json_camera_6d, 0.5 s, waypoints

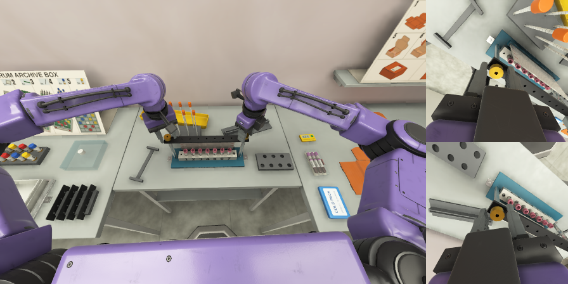R 123 -26 585, 0 56 83, -72 57 -39, 37. L -170 -21 581, 0 56 83, 89 -38 26, 37. Base. Head -3 56. Camera 649, 0 -56 -83
{"right": {"position": [0.123, -0.026, 0.585], "rotation": [0.692, 0.599, -0.403, -0.722, 0.573, -0.388], "gripper": 0.037}, "left": {"position": [-0.170, -0.021, 0.581], "rotation": [-0.457, -0.736, 0.499, 0.889, -0.377, 0.258], "gripper": 0.037}, "base": [0.000, 0.000, 0.000], "head": [-0.048, 0.979]}

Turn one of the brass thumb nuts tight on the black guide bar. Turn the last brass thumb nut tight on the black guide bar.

{"right": {"position": [0.122, -0.027, 0.585], "rotation": [0.913, 0.338, -0.227, -0.407, 0.757, -0.511], "gripper": 0.037}, "left": {"position": [-0.170, -0.021, 0.581], "rotation": [-0.758, -0.539, 0.367, 0.652, -0.627, 0.425], "gripper": 0.037}, "base": [0.000, 0.000, 0.000], "head": [-0.047, 0.978]}
